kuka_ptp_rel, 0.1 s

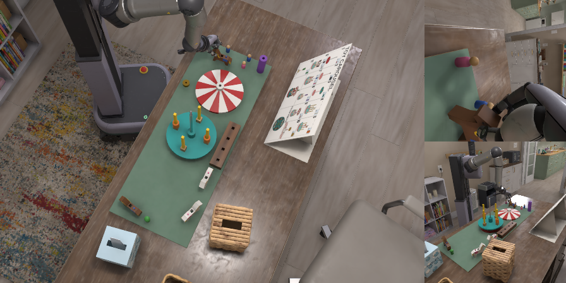R joints 121 14 -1 126 -36 46 -57, 431 -137 80, 46 -20 -87, 40 92 0, 7, tips 13 26 104, 13 53 105, 5 37 59, -8 34 52. Torso joints 817. Base. Camera 271 -1137 1671, 6 35 -93, 100 -8 4

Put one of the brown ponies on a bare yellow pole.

PTP_REL {A1 4.56, A2 2.47, A3 -3.60, A4 2.58, A5 -3.89, A6 -1.05, A7 1.00}
GRIP(0.0)
SET_index({index_x 1.0, index_y 0.2, index_z -0.2})
